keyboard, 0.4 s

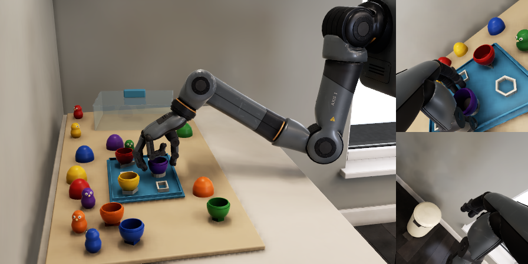R 608 396 1736, 0 100 0, -36 0 93, 96, tips 17 -13 122, 29 106 123, 6 107 125, -18 107 121. L -102 511 1184, -1 100 -1, 96 1 29, 57, tips 17 -9 123, 27 -83 124, 6 -83 124, -13 -40 64. Base. Camera 1386, 0 34 94, 100 1 0

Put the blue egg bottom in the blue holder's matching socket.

L> r36 s32 q2 x1 ring 0 0 1
